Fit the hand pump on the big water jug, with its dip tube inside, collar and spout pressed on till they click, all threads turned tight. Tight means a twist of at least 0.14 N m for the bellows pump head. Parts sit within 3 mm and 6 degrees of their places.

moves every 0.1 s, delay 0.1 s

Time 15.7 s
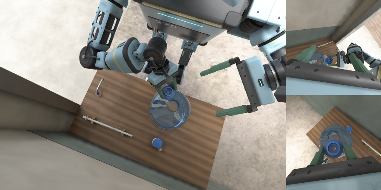C576 R527672294533582453418500443058e445667332 L544611278419557484460467585110e640635280

R515501474498500499500
R514504476
R510508483
R505511491
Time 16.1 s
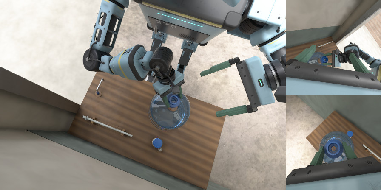C576 R533673285533581452418500443058e450665329 L544611278419557484460467585110e640635280

R502514497
R500516500
R500517500
R500515500e500510508
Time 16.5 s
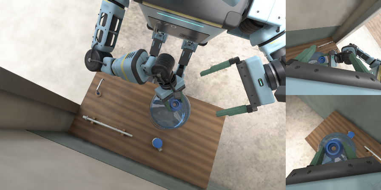C576 R534679282533581452418500443058e450668330 L544611278419557484460467585110e640635280

R500519500
R500520499
R501521499
hold
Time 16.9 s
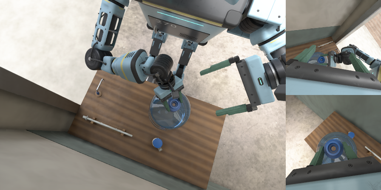C576 R534681282534579450417500444059e450670333 L544610278419557484460467585110e641635280

R500514500
hold
hold
R500509500
R500506500
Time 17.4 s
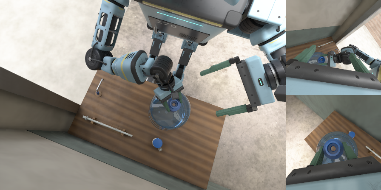C576 R534682282535579450417501444058e450671333 L544611278419557484460467585110e641635280

R500502500
R500499500
R500498500
hold
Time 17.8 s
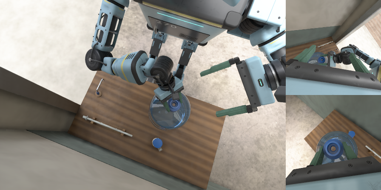C576 R534682282534580451417501444058e450670332 L544611278419557484460467585110e640635280

hold
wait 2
R500498500499500501526
hold
hold
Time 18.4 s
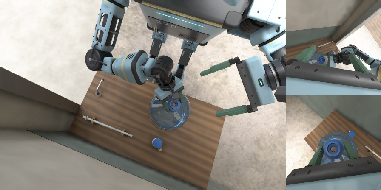C576 R534682282534580451417500444072e450670332 L544610278419557484460467585110e640635280

hold
R499497501
R498489503
R495482508500500502466
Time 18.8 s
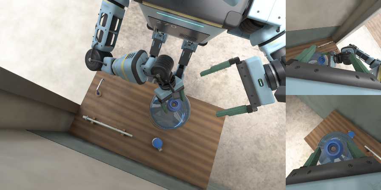C576 R534680282533581451417500444084e450669332 L544611278419557484460467585110e640635280

R492480513498500504500
R489488518496500508500
R484504520494501513500
R480518521492501515500e488494502
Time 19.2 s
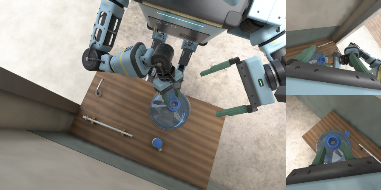C576 R530674289526581447418489444050e449665329 L544611278419557484460467585110e640635280

R475526520492500517500e482491504
R469531517492500517500e480495509
R464534514493499517500
R461536512494499517500
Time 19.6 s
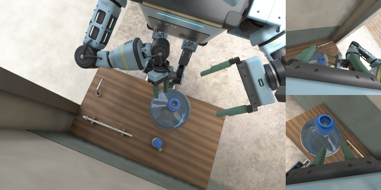C576 R519684296508578438423465447050e441662332 L544610278419557484460467585110e640635280

R458536509495499516500
R457537505496498514500
R456536502497497512500
R455534500498498511500
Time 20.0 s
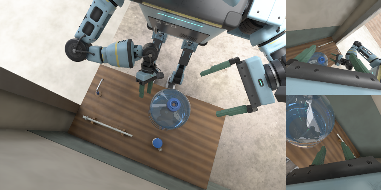C576 R499703300490571431436442449050e429663341 L544611278419557484460467585110e640635280

R454533498498498510500
R454532496499497510500
R453531495500497509500
R452530494501497508500
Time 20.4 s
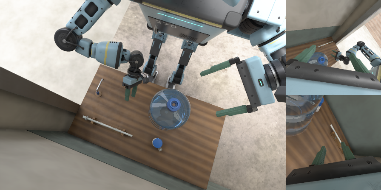C576 R479717298482567428448431449050e418660353 L544611278419557484460467585110e640635280

R452529493502497507500
R452527491502497507500
R451526490502497506500
R450525490503497506500
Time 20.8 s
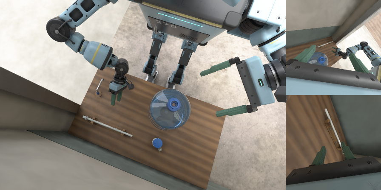C576 R457730294478567429458427445050e410656362 L544611278419557484460467585110e640635280

R450523489503497505500
R450521489504496505500
R449520489505496505500
R450517488505497504500
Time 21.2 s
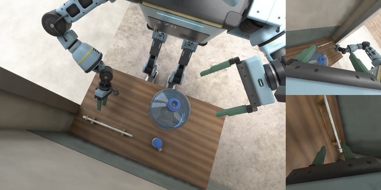C576 R435740289476568431467427440050e407652367 L544611278419557484460467585110e640635280

R451515488506497503500
R459512490505497503500
R472507493503498502500
R485504497502499501500
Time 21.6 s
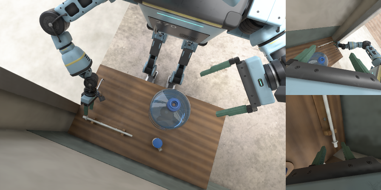C576 R416746284476572435474430433050e406650366 L544611278419557484460467585110e640635280

R494501498
hold
hold
hold
hold
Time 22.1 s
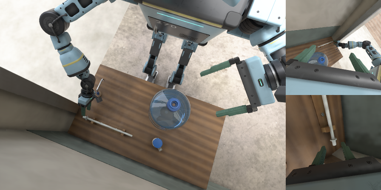C576 R413747283476572435474431432050e407649366 L544611278419557484460467585110e640635280

R496505496500501500486
R492510492500502500480
R489515487
R488517485500501500500
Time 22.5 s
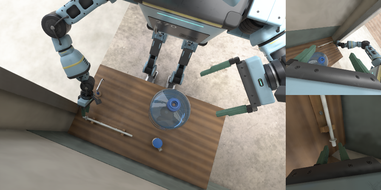C576 R410750281475572436473431433030e408651364 L544611278419557484460467585110e640635280

R492514488500501500500
R496508493
R499504497
R499501499
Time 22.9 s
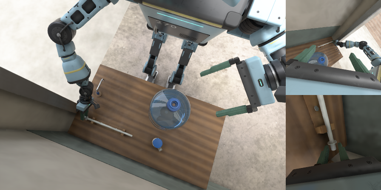C576 R407755276474572436472431433030e412656359 L544611278419557484460467585110e640635280

R500500499
R500500500500500500470
R500500500
hold
hold
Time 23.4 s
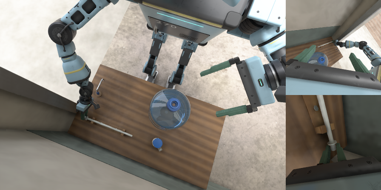C576 R407755276474572436473431433020e412656359 L544611278419557484460467585110e640635280

hold
hold
R501495500 L492502501499499500478
R502488499 L482506503497498500500
R503477497498498501500 L469511505494497500500
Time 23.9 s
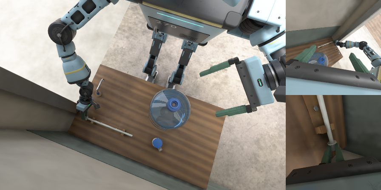C576 R408755276474572436473431433013e412655359 L543611278420557483459467585103e639635279

R505467497496496501500 L459517505492497499500
R507459496493492501500 L454522506491497499500
R509455495491488502500 L454527506491497500500
R511453495489487503500 L457534505491497500500
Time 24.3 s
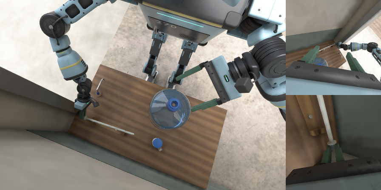C576 R410741275477568430478427436013e407648364 L527618280421555474456477587088e626636273

R512452496488486503500 L462539504491498499500
R513451496488486503500 L470544502491501499500
R514451497488486504500e492485522 L478549501491503498500
R517451497488486504500e493485521 L489553499492505498500
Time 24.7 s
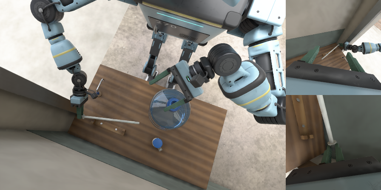C576 R415719273490554416494416447013e401641375 L510635282422552466454490588088e612645272

R518452498488487504500 L499554498493508497500
R519452499489487505500 L512552497495511496500e540520517
R520451500488487506500 L523547496496513496500e552507519
R522451500488487506500 L534540497498516495500e559493520
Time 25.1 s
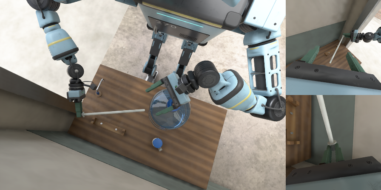C576 R423698272505538408510408463013e399636384 L509658281420552469465501594088e621657278

R524453501489487506500 L541531498500518494500e560480521
R525453501489487506500 L545518499501518495500e555469521
R525455501489488506500 L546508500501518495500
R526457502489488507500 L544500500502517494500
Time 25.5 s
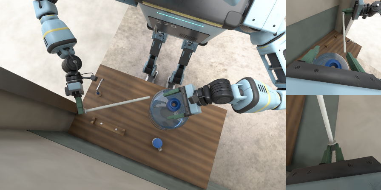C576 R433676273521522405525405483013e398633391 L526671281419558489490504599088e646649288

R527456502489489507500 L542493501503516495500
R529457503489489507500 L533492502502514496500
R532456503488488508500 L522493502501510498500
R533457503488488509500 L511495501501505499500
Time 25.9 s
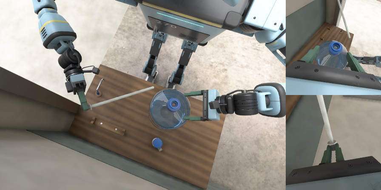C576 R445656274536509407537407505013e398632394 L544670281423563509512501599088e660639296

R534458503488489509500 L503498501501502499500
R535459504488490509500 L500500500
R537459504489490509500
R538461504489490510500
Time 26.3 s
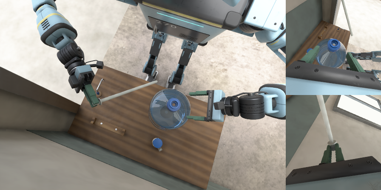C576 R460638276551499414547416528013e398632392 L547669281424564513517500599088e661637297

R539463504488490510500
R540464504488490510500
R541466504488490511500e503500474
R542467504488491511500e504503471
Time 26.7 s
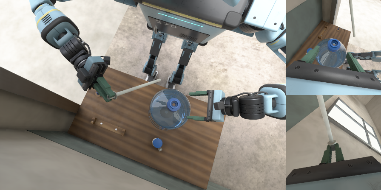C576 R476621278564493423552431550013e398629383 L547669281424564513517500599088e661638297

R542469504488492511500e506498469
R543471504488492511500e509495465
R544473503489492511500
R544474503489492511500
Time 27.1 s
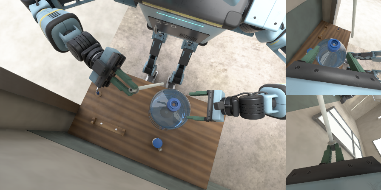C576 R495608280575492434555452568013e401629369 L547669281424564513517500599088e661638297

R544475503488492511500
R544479502488493511500
R545481501488493512500e520472467
R544482501488493512500e520469471
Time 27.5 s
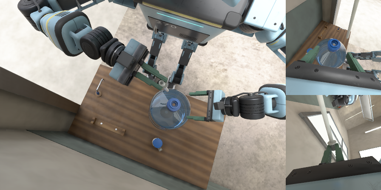C576 R515597282583494445552474581013e408622353 L547669281424564513517500599088e661638297

R542484501489494511500e523470473
R532490500492496508500
R520493500494497505500
R509497500497498502500
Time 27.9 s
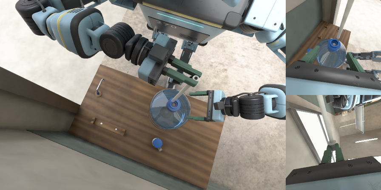C576 R533590282588499453547496588013e418610341 L547669281424564513517500599088e661638297

hold
R500500500500500500500
hold
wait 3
R500502501
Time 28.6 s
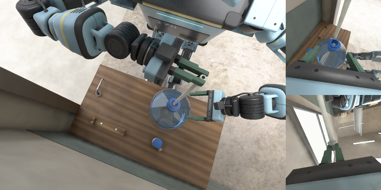C576 R535589282589500455545500589013e420608340 L547669281424564513517500599088e661638297

R501506501
R503510502
R504514502
R503515502
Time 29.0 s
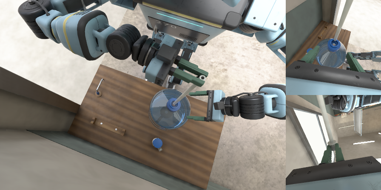C576 R536593283589500454546500589013e420611339 L547669281424564513517500599088e661638297

R502514502
R501512501
R501511500
R500508500
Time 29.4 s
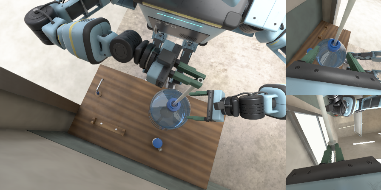C576 R536599283589500454546500589013e420618338 L547669281424564513517500599088e661638297

R500505500
hold
hold
hold
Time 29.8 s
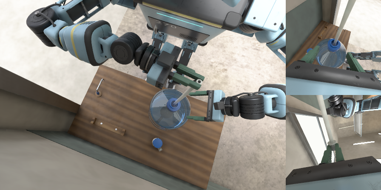C576 R536600283589500454546500589013e420620338 L547669281424564513517500599088e661638297

R500506500
R500515500
R499527500
R498537500
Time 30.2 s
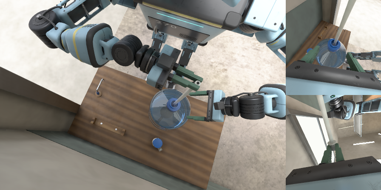C576 R537605283589500454546500589013e420623338 L547669281424564513517500599088e661638297

R498544499
R499547500
R499548500501500499500
R499548500
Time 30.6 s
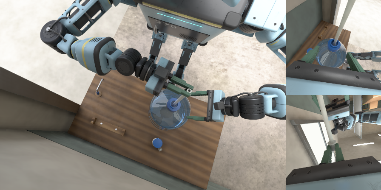C576 R536625283589500454546500589013e419638340 L547669281424564513517500599088e661638297

R499548499
R499548499
R499548500
R499548500
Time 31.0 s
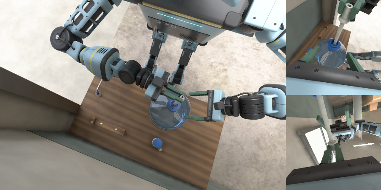C576 R535646282589499454546499589013e420652345 L547669281424564513517500599088e661638297

R499545500500499500500
R499541500
R499530500501500500500
R500518500
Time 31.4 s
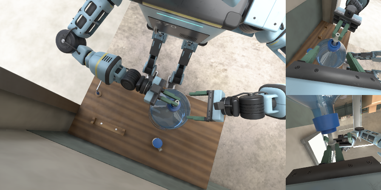C576 R535665282589499455545498589013e421660348 L547669281424564513517500599088e661638297

R500508500
R500503500
hold
hold
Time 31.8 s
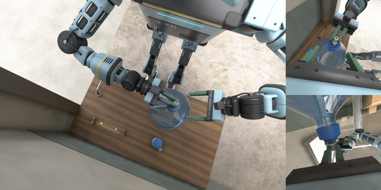C576 R535668282589499454546498589013e422662349 L547669281424564513517500599088e661638297

hold
R500502500
R500505500
R501508500
R501510500
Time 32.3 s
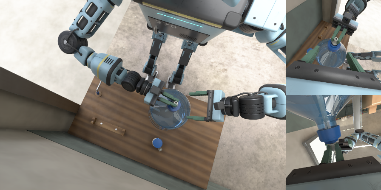C576 R535669282589499454546498589013e422662349 L547669281424564513517500599088e661638297

R500510500
R500507500
hold
R500501500500500499521
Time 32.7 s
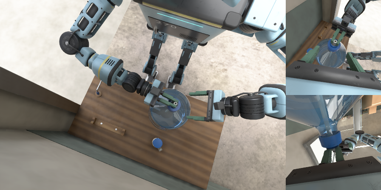C576 R535673282589499454546498589013e423664349 L547669281424564513517500599088e661638297

hold
hold
R499500499500500501500
L500500500
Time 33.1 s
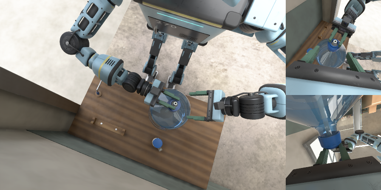C576 R535673282589498454546498589034e423664349 L547669281424564513517500599088e661638297

hold
R500500500
hold
hold
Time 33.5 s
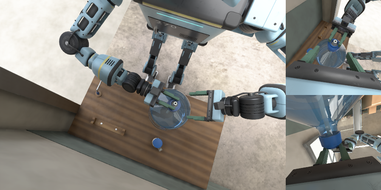C576 R535673282589499454546498589034e423664349 L547669281424564513517500599088e661638297

hold
hold
hold
hold
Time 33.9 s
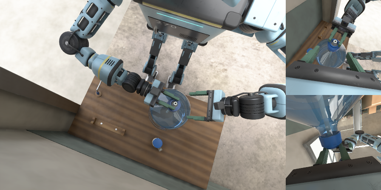C576 R535673282589499454546498589034e423664349 L547669281424564513517500599088e661638297

hold
hold
hold
hold
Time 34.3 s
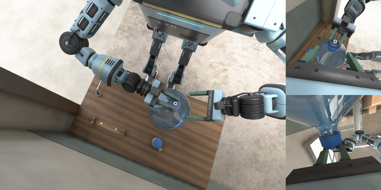C576 R535673282589499454546498589034e423664349 L547669281424564513517500599088e661638297

hold
R495499503 L497503494502500499496
R488498506 L494507487504501499500
R477498511 L487513477508502498500
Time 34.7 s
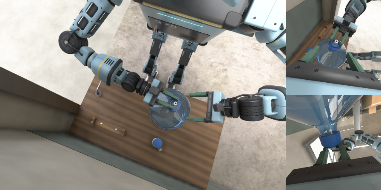C576 R533673283589499454546498589034e422663350 L546670279425564514517498599088e660638296

R470498515 L482519468510502496500
R473499514 L478523464510502495500e461515473
R481500510 L476525464510501493500
R490500505 L475528466508501492500
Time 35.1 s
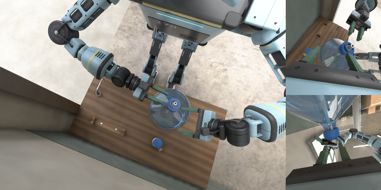C576 R522672289589499454546498589034e413657357 L538679265429566527520482596084e647645287

R496500502502500499540 L474531468506501491500
R499500501511500494540 L474534470504500488500
R500500500521499488540 L474537472502499486500
R500500500532499483534 L476540475499498485500
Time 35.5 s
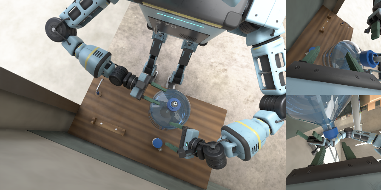C576 R520672290589499454546490588054e411654359 L528691253439571534518471594084e625650277

R500500500541500479500 L479541478496498484500
R500500500544500477500 L484540482494498483500
R500500500544499477500 L488538486492498483500
R500500500544499477500 L493537489490498483500
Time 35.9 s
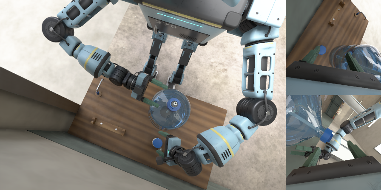C576 R520672290589498454529425559088e411649356 L518711242459586529508471595084e603651273

R500500500545500477500 L497535492489498484500
R501500501545500477500e502483490 L501532494489498484500
R500499501544499477500 L504529496488498485500
R500499500544499477500 L507527498488498486500
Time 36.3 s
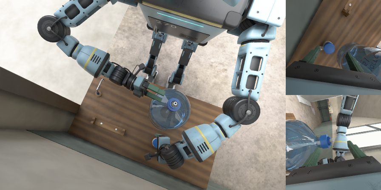C576 R521672290589498454496400496088e412642351 L518726239482597515500485599084e589651273

R500501500545500477500 L509525500490499487500
R500500500545500477500 L506516500492499491500
R500500500544500477500 L504509500495499494500
R500500500544499477500e504487491 L503505500
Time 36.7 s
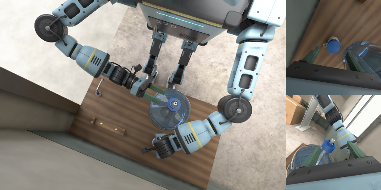C576 R520672290589498454465432435088e413636348 L521735239498600501497499600084e584652275

R500500500543499477500 L501502501499500499500
R500500499537500481500
R500500500528500486500
R500500500515500493500
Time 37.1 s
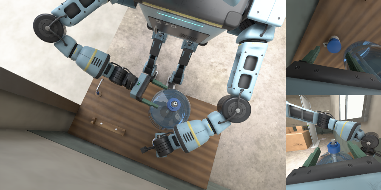C576 R520672290589498454454493411088e414632345 L521736240500600500497500600084e583653275

R500500500505500498500
hold
hold
L499508501500500500488
